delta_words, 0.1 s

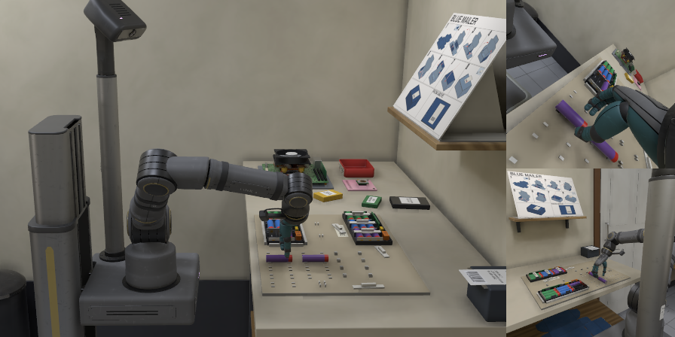R 90 627 1499, 0 100 0, -4 0 100, 32, tips 13 17 105, 20 62 105, 5 62 105. Base. Camera 668, 0 27 96, 100 -1 0

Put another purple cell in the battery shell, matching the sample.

R right 2 down 15 near 1 tipaway 0 close 8t500505500i500494500m500495500 B500500500
